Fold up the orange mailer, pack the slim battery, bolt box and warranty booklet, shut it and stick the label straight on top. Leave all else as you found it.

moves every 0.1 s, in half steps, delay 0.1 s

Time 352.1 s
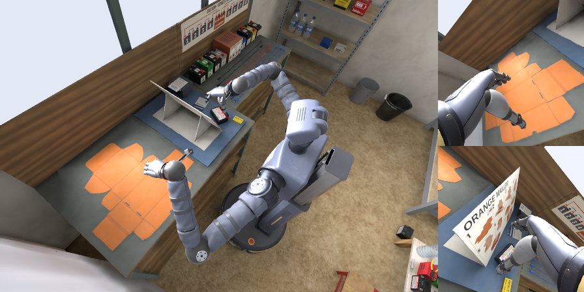C558 R518715449500600500418500557096t515488623i521606624m504606625r487607622l472604602e594687492 L461720349500600500583500444096t515512623i521394624m504394625r488393622l472396602e504721276

hold
R500496500 L500494500
R500484500e500484500 L500484500e500484500
R500468500e500466500 L500468500e501466498
R502454499e500456500 L502454499e498458501
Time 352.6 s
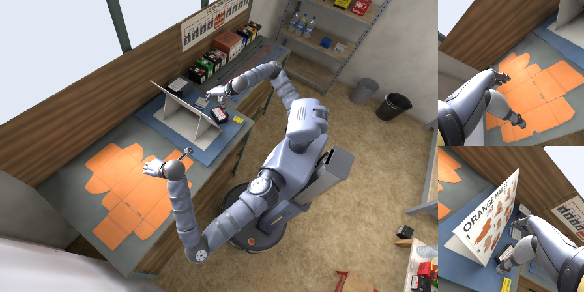C558 R518712449500600500418500557096t515488623i521606624m504606625r487607622l472604602e594683492 L461716349500600500583500444096t515512623i521394624m504394625r488393622l472396602e504717276

R502448499e499456498 L502450499e495460505
R500454500e499460498 L501456502e495462505
R500464500e500464500 L501464502e499464502
R500464500e500464500 L500464500e500464500
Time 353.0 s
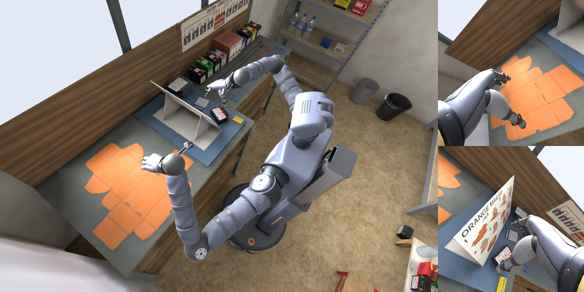C558 R518701449500600500418500557096t515488623i521606624m504606625r487607622l472604602e594674491 L462706350500600500583500444096t515512623i521394624m504394625r488393622l472396602e503708277

R500466500e500464500 L500464500e502464499
R502462499e500462500 L500462500e502462499
R502460499e500460500 L500460500e502458499
R500462500e500460500 L500462500e503458497
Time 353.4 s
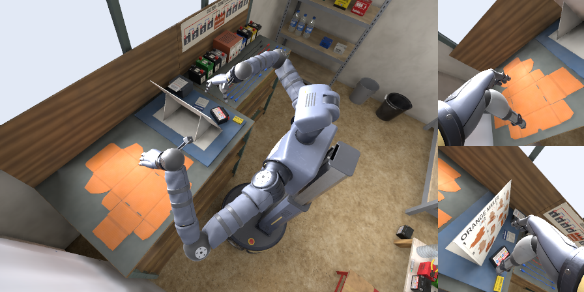C558 R519693449500600500418500557096t515488623i521606624m504606625r487607622l472604602e594665491 L461698349500600500583500444096t515512623i521394624m504394625r488393622l472396602e504700277

R500472500e501466502 L502472499e508460492
Re501482502 L502486499e506478492
hold
hold
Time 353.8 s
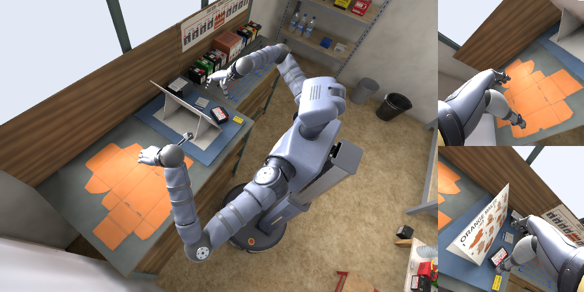C558 R519690449500600500418500557096t515488623i521606624m504606625r487607622l472604602e594661492 L462695349500600500583500444096t515512623i521394624m504394625r488393622l472396602e505695276

hold
hold
hold
L499500504
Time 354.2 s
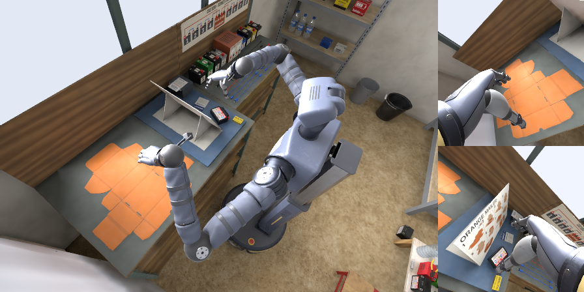C558 R519690449500600500418500557096t515488623i521606624m504606625r487607622l472604602e594661492 L462694349500600500583500444096t515512623i521394624m504394625r487393622l472396602e504695276

L492504517503500497500
L483510534506500492500e480510531
L477514552506500490500e471510544
L475512573505502488500e461508561
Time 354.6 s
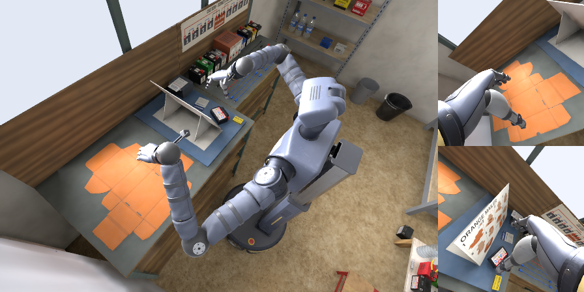C558 R518690449500600500418500557096t515488623i521606624m504606625r487607622l472604602e594661492 L459696356505600504583498444096t515512623i521394624m504394625r487393622l472396602e500697282

L476510594503504489500e454500579
R501498502 L480504607500506492500e453492592
L486498614496506495500e457480597
L494490612493504498500e463470598
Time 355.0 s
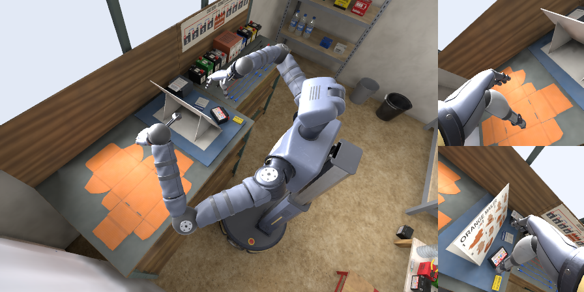C558 R518689449500600500418500557096t515488623i521606624m504606625r487607622l472604602e594661492 L454698379513599503580491440096t515512623i521394624m504394625r488393622l472396602e490695302

L499484602490504503500e471458589
L501482587491502507500e480460578
L502482566491502507500e488464561
L504486543493502506500e494474539
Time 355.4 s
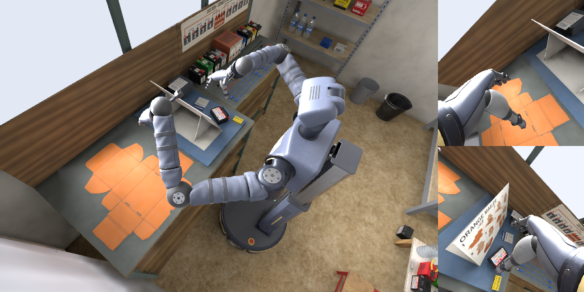C558 R518689449500600500418500557096t515488623i521606624m504606625r487607622l472604602e594661492 L454694398510599495579489439096t515512623i521394624m504394625r488393622l472396602e485686320

L502492520497500505500e498484515
hold
hold
hold
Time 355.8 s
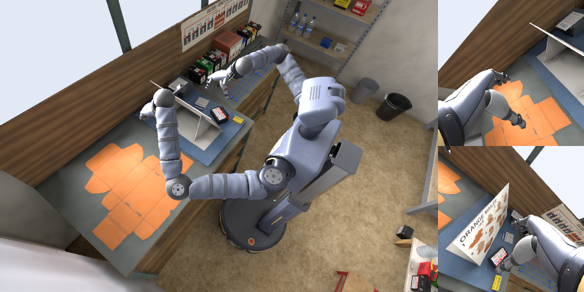C558 R518690449500600500418500557096t515488623i521606624m504606625r487607622l472604602e594661492 L454693401508599493579490440096t515512623i521394624m504394625r487393622l472396602e485684322

hold
B500500498
B500500492
B500500481
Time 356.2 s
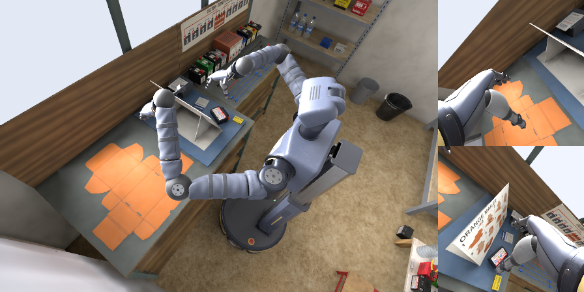C558 R520689450500600500418500558096t515488623i521606624m504606625r487607622l472604602e595661492 L455693403508599494578490438096t515512623i521394624m504394625r487393622l472396602e485684323

B500500470
R503500503 L504498507 B500500459
R504500505 B500500450
B500500442
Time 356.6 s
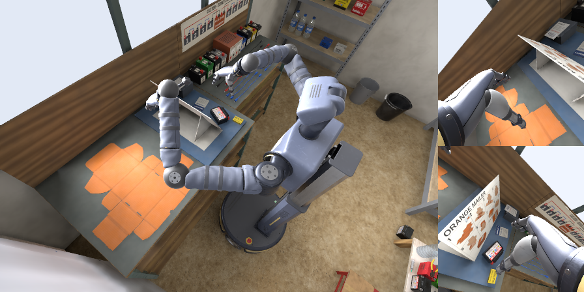C558 R530689460500600500425500567096t515488623i521606624m504606625r487607622l472604602e610661493 L460693421507599493571490430096t515512623i521394624m504394625r488393622l472396602e481684339

R502500501 B500500436
L502500499 B500500430
B500500426
L502500501 B500500423
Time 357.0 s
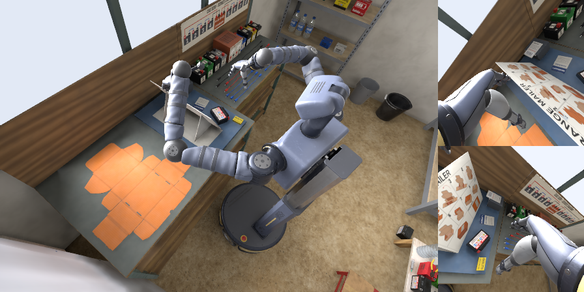C558 R552690476500600500441500581096t515488623i521606624m504606625r487607622l472604602e638661491 L476693452506599491554490417096t515512623i521394624m504394625r488393622l472396602e478684367

B500500421
B500500422
B500500424
L499498498 B500500428
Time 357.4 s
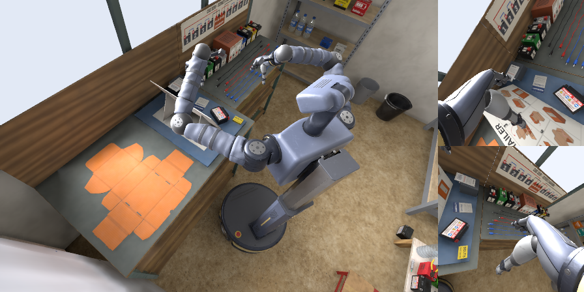C558 R580690487500600500462500592096t515488623i521606624m504606625r487607622l472604602e667661482 L500693482503599490533490406096t515512623i521394624m504394625r488393622l472396602e483684399

B500500433
B500500440
B500500448
L498500499 B500500457
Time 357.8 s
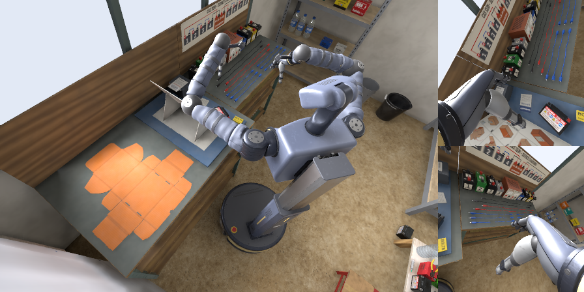C558 R606690492500600500481500598096t515488623i521606624m504606625r487607622l472604602e688661470 L527693503501599490513490401096t515512623i521394624m504394625r488393622l472396602e492684423

B500500467
L495500497 B500500477
R496500499 B500500488
L497500497 B497500493
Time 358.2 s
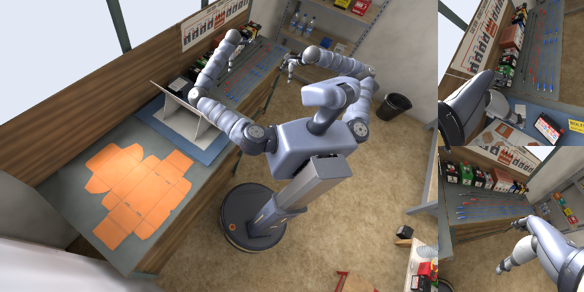C558 R614690492500600500487500599096t515488623i521606624m504606625r487607622l472604602e696661464 L535693507500599490508490401096t515512623i521394624m504394625r488393622l472396602e496684432

B488500487
R499498496 B476501473
R506494490 L506494492 B464501458
L512490490 B453502447
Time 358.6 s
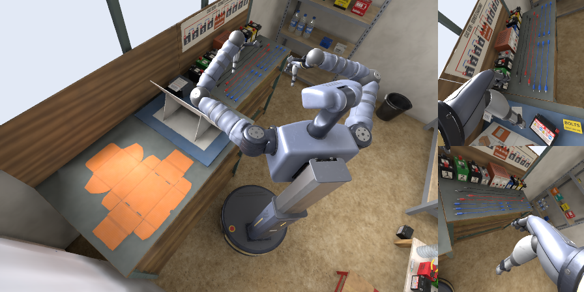C558 R623690483500600499495501600096t515488623i521606624m504606625r487607622l472604602e704661448 L546694504500599489500489401096t515512623i521394624m504394625r487393622l472396602e502684431

R507496490 L508492492 B445503437
R502498493 B440504430
L498500499 B438504429
B438504431
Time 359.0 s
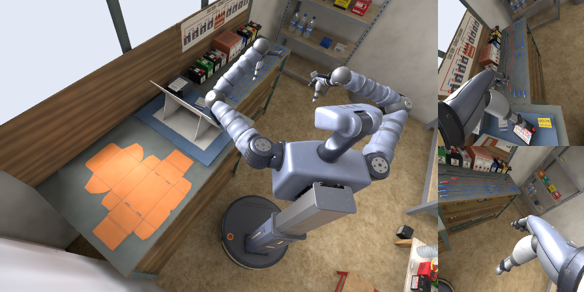C558 R649690451500600500515500599096t515488623i521606624m504606625r487607622l472604602e720661402 L578693489498599490480490403096t515512623i521394624m504394625r488393622l472396602e520684427

B441504434
B446503439
B454502448
B464502460
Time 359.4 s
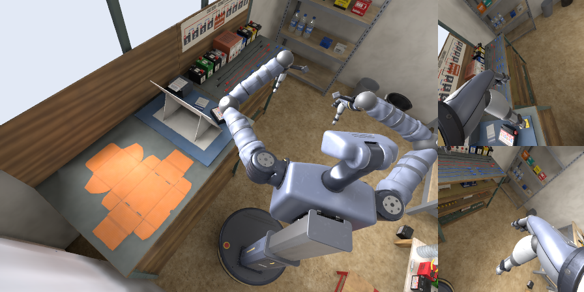C558 R666689418500600500534500594096t515488623i521606624m504606625r487607622l472604602e726661357 L603692468496599491462490408096t515512623i521394624m504394625r488393622l472396602e534684420

L496504507 B475501472
R499502511 B488501488
R497502511 L496504507 B498501500
B501501508
